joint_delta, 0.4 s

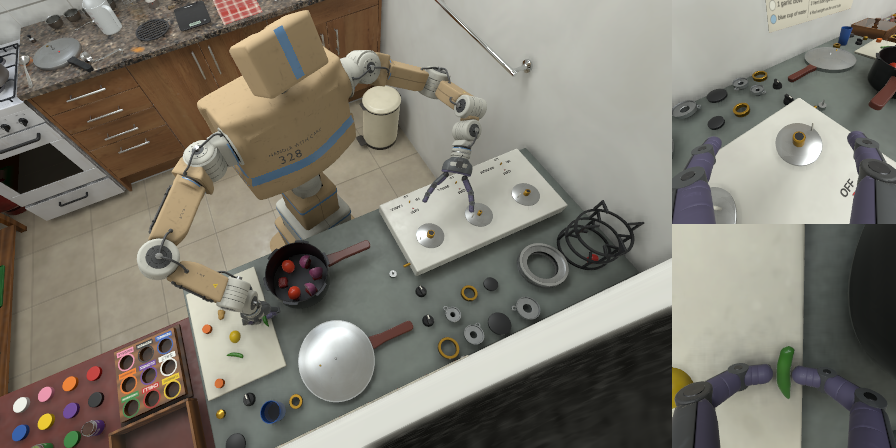R joints 92 57 -124 97 -57 -3 58, 347 -419 811, 0 0 -100, 32 95 0, 17, tips 0 -18 130, 0 15 130. L joints 29 57 -19 100 -59 6 144, 472 271 985, 49 -69 -53, -82 -58 0, 126, tips 0 75 146, 0 -74 147. Torso joints 527. Base. Camera 757 -307 1970, -41 22 -88, 61 79 -8

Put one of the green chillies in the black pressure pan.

R500500500500500500500488t500506500i500493501 Li500500500 B500500500
